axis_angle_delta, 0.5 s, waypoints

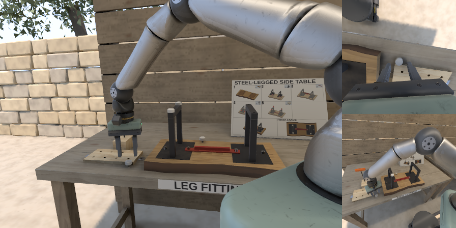R 634 187 55, 0 0 -100, 44 90 0, 45. Camera -85 379 355, 86 -45 -22, -47 -88 -4

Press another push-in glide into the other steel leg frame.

position: 0.1 0.0 -3.3; rotation: 0.04 -0.05 1.00 0.5
